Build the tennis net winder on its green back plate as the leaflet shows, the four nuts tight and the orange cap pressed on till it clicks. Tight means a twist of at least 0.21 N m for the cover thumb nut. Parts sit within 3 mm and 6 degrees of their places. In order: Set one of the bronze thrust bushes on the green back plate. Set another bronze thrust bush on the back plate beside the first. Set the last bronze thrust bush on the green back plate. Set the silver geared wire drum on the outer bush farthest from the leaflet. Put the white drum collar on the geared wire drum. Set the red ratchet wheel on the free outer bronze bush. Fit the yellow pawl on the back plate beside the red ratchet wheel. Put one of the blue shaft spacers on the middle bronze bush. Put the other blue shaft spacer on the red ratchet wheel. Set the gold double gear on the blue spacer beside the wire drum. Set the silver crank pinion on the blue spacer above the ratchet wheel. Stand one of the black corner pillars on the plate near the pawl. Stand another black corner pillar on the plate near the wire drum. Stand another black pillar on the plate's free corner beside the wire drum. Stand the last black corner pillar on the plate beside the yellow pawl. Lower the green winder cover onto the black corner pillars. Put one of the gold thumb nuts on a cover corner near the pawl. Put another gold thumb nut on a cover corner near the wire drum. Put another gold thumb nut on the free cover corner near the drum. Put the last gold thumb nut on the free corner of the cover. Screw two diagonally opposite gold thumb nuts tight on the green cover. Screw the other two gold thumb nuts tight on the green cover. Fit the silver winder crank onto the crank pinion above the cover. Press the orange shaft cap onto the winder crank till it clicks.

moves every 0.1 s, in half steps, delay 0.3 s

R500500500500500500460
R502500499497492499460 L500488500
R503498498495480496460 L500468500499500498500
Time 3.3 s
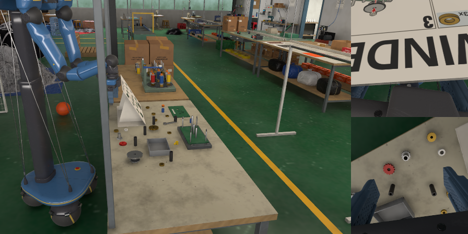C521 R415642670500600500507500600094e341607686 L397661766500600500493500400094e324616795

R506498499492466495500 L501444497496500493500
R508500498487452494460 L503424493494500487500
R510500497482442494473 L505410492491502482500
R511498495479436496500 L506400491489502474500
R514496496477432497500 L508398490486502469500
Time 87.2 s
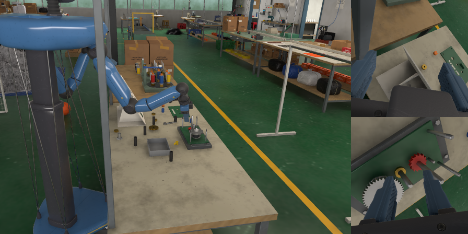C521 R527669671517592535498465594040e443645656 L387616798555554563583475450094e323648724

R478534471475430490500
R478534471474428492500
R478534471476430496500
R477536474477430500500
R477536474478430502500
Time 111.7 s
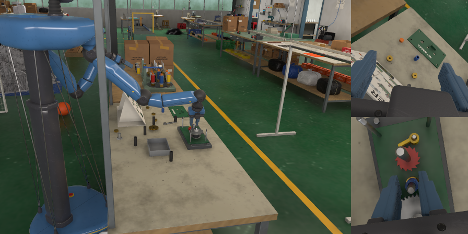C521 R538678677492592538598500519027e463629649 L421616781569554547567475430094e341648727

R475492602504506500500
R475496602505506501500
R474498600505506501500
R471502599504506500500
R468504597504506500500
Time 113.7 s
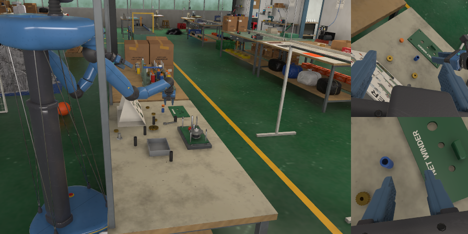C521 R496682776501585553600500497043e440635687 L421616781569554547567475430094e341648727

R475506529502502499500
R488502514
hold
hold
hold
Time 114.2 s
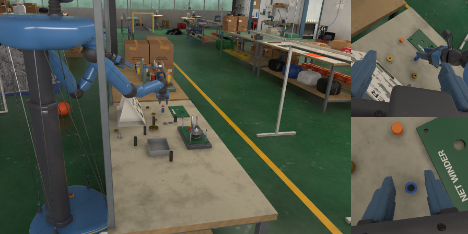C521 R486686790503584555600500494043e435633694 L421616781569554547567475430094e341648727

hold
hold
R502500499
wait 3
R499512498501500502494
R497526499
R497534499
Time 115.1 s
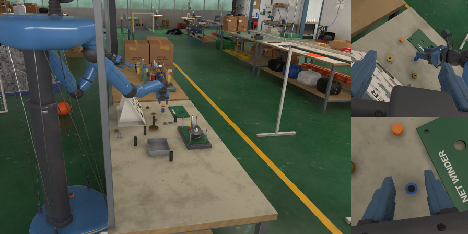C521 R486686789503584555600500494043e435633694 L421616781570554547567475430094e341648727

R497538499
R497532499
R500522500
R500510500
hold
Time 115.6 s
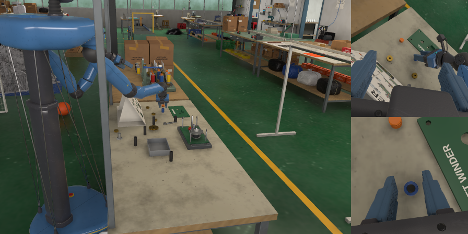C521 R485694789502583555600501494037e436632694 L421616781569554547567475430094e341648727

R499500498
R499500498500500500462
hold
hold
hold
hold
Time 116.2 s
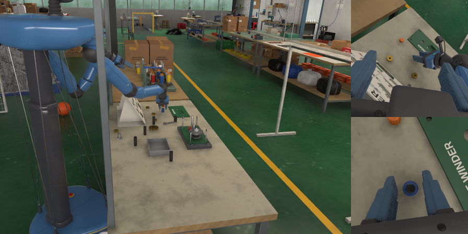C521 R486696789503583555600501494037e436632695 L421616781570554547567475430094e341648727

hold
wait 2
R501480497
R504462491
R518454468498504501500
R532452441498508501500
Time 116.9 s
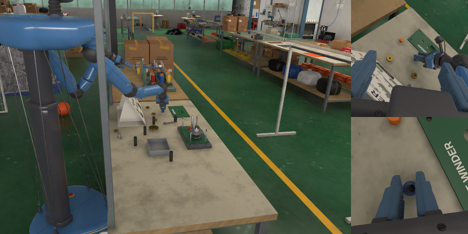C521 R485696789502583555600501494021e436632695 L421616781570554547567475430094e341648727

R539456422500508500500
R546464414500510500500
R548468410498510501500
R548468410497510499500
R548470410497510499500
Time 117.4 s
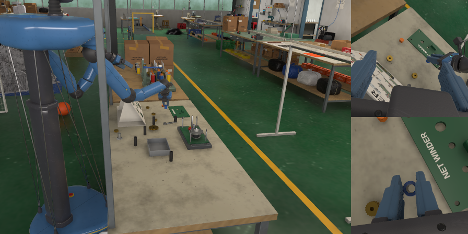C521 R493684775506584555599501489021e435638686 L421616781570554547567475430094e341648727

R550470409500510500500
R550470409500510500500
R549470407500510500500
R549468407500510500500
R548470410498510501500
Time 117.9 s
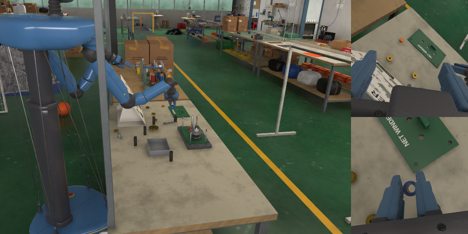C521 R506675750511584553598500479021e436643674 L421616781570554547567475430094e341648727

R548470410498510501500
R548468410500510500500
R550468409500510500500
R550470409500510500500
R548470410500510500500
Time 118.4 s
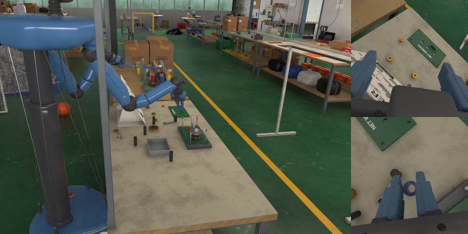C521 R519666724516584552595501469021e440644665 L421616781570554547567475430094e341648727

R546472411499510498500
R542480416499510498500
R538488428502510499500
R527502448
R516512469500504500500
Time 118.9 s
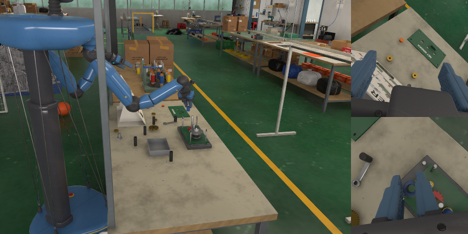C521 R532658699521584550592500461021e447642656 L421616781570554547567475430094e341648727

R508510486
hold
hold
hold
hold
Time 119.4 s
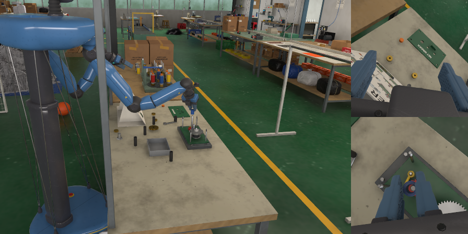C521 R537660688524583550590501456021e450640651 L421616781570554547567475430094e341648727

hold
R502508499
R502518499500498500500
R502518499
R500514500
R499520498
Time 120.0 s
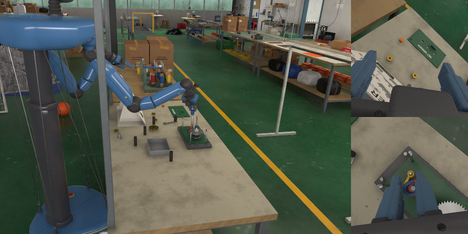C521 R538661688523583550590501457021e450641651 L421616781570554547567475430094e341648727

R500528500
R500538500
R498546501
R500548500
R500548500
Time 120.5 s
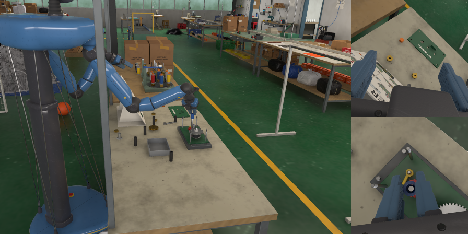C521 R538667688523583550590500457021e448641651 L421616781570554547567475430094e341648727

R499546498
R499540498
R500528500
R500518500
hold
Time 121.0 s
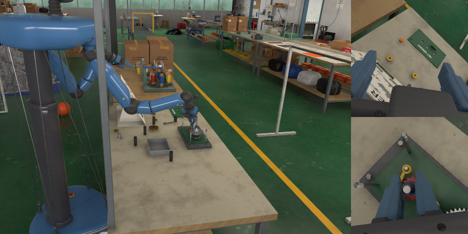C521 R538681688523583550590501457021e446643650 L421616781569554547567475430094e341648727

hold
R500500500
hold
R500500500500500500514
R500500500500500500507
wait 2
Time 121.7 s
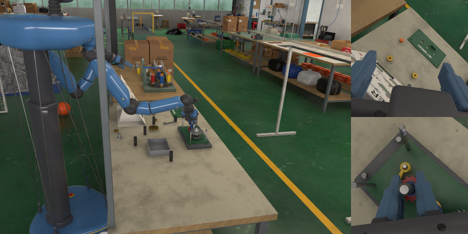C521 R538684688523583550590500457021e445644650 L421616781570554547567475430094e341648727

hold
hold
R500496500
R500482500
R500462500
R500440500
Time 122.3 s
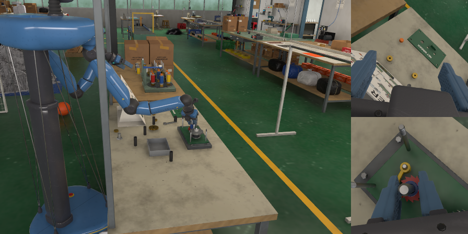C521 R538684688523583550590500457028e445644650 L421616781570554547567475430094e341648727

R496424500
R484418505500498500500
R466426509500494500540
R439462516498488501540
R416504523498484501540
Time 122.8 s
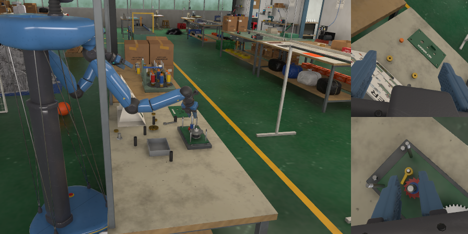C521 R537670688524583550590500457028e447643650 L421616781569554547567475430094e341648727

R408530526498484501540
R407542524499484503540
R409546523501484502500
R411546524500484500500
R413546523500484500500
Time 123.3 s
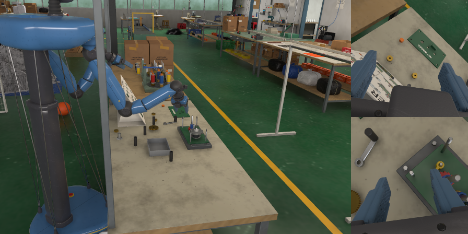C521 R517666694518584551595500468066e437648651 L421616781569554547567475430094e341648727

R413546523501484502500
R411546524501484502500
R413544523500484500500
R423538519500486500500
R435534516503488501500
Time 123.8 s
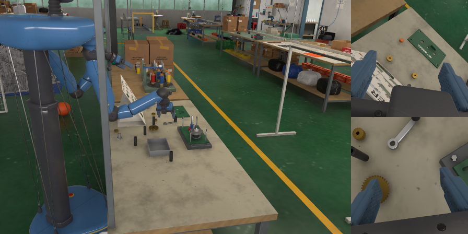C521 R493679701509584553599500483085e416655650 L421616781569554547567475430094e341648727

R451526511503492501500
R466516509500494500500
R484508505
hold
R500500500
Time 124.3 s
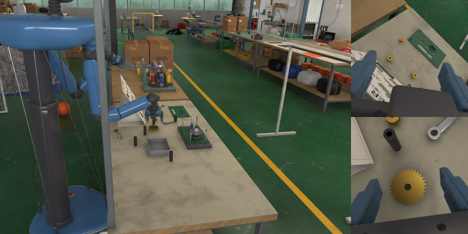C521 R475689705504584554600500494085e400657646 L421616781570554547567475430094e341648727

hold
R500502500500500500494
R500512500
R498524501
R498532501501500502500
R500538500
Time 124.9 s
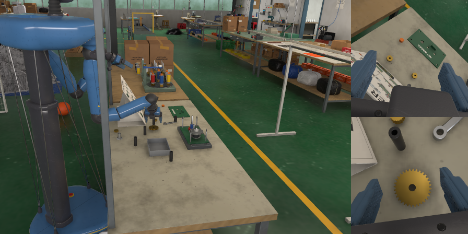C521 R474690706503584554600500495085e399657646 L421616781570554547567475430094e341648727

R499532498
R499522498
R500510500
hold
hold
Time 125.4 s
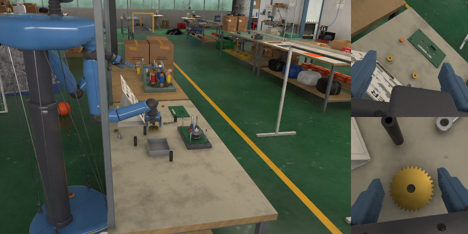C521 R473698706502584555600501495079e398657645 L421616781569554547567475430094e341648727

R500500500500500500460
R500500500500500500460
R500498500500500500460
R500498500500500500460
R500498500502500499490
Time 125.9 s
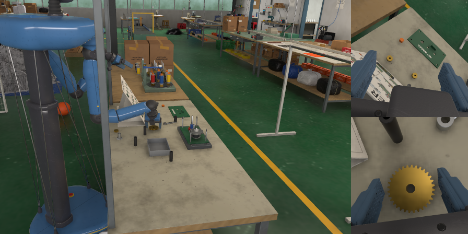C521 R473700706502584555600501495077e398657645 L421616781570554547567475430094e341648727

R500498500502500499490
R499498498500500500490
hold
hold
hold
hold
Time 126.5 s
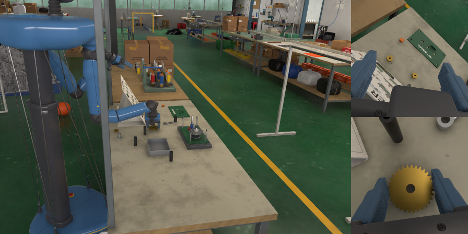C521 R473699706503583555600500495062e398657645 L421616781569554547567475430094e341648727

hold
hold
R498498501
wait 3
R505482497
R513464494499502498500
R537456487498504497500
R562452479497508495500
R579448473497510495500
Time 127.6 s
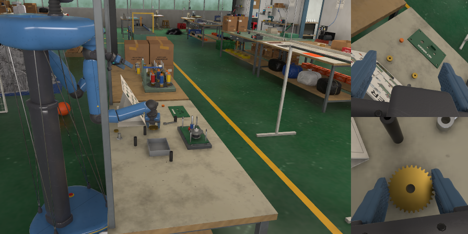C521 R474698706503583555600500495062e398657645 L421616781569554547567475430094e341648727

R585446470496510493500
R585446467498512492500
R583446463499512494500
R580446458500512496500
R578446455500514496500
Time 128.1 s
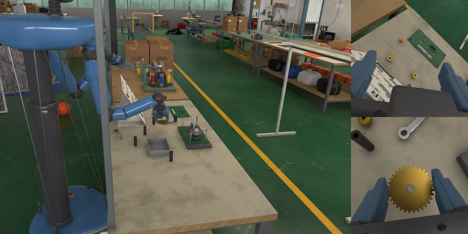C521 R491685700510585552599496487062e410656649 L421616781570554547567475430094e341648727

R577450453501516497500
R578450450503516498500
R577452446504516500500
R579458445505516501500
R580472447509518504500
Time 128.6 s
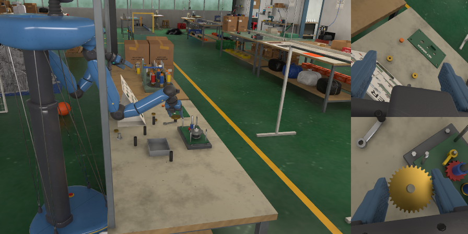C521 R513671688520584550596492475062e428652649 L421616781570554547567475430094e341648727

R580488454510520505500
R560520480504514507500
R536546509500506507500
R514548522496502505500
R503532520
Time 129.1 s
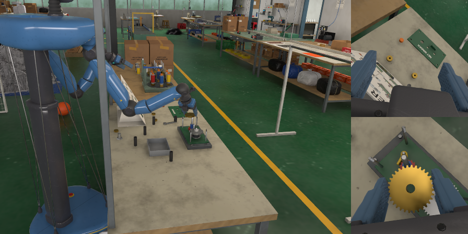C521 R535662673526581552591497459062e445644644 L421616781570554547567475430094e341648727

R496516512498500501500
hold
hold
hold
R499508498499498498500
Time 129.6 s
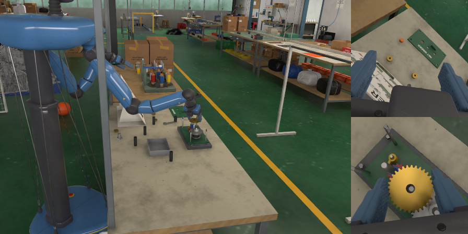C521 R540672677524583550590501456062e448642646 L421616782569554547567475430094e341648727

R499518498
R497518499
R500514500
R499522498
R499528498
